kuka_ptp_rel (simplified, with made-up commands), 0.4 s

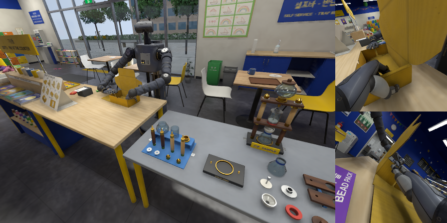R joints 17 50 -37 78 140 -67 -107, 442 -215 773, 9 65 -75, 10 74 66, 30, tips 56 104 74, 27 144 96, 4 153 102, -18 145 97, -39 123 85. L joints 58 27 -73 66 119 -83 -63, 456 72 812, -49 -9 -87, 15 97 -19, 17, tips 22 -28 124, 21 -61 125, 5 -61 124, -13 -59 121, -28 -60 109. Torso joints 671. Base. Camera 1359 948 1394, -75 -42 -51, -47 88 -4

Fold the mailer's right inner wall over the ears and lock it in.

R: PTP_REL {A1 0.07, A2 -0.05, A3 -0.02, A4 -0.10, A5 -0.02, A6 -0.05, A7 0.03}
R: GRIP(27.2)
R: SET_index({index_x -0.8, index_y -1.6, index_z 1.5})
R: SET_ring({ring_x 0.1, ring_y -1.0, ring_z 1.7})
L: PTP_REL {A1 -0.23, A2 -0.49, A3 -0.03, A4 -1.01, A5 -0.17, A6 -0.08, A7 -0.64}
L: GRIP(2.5)
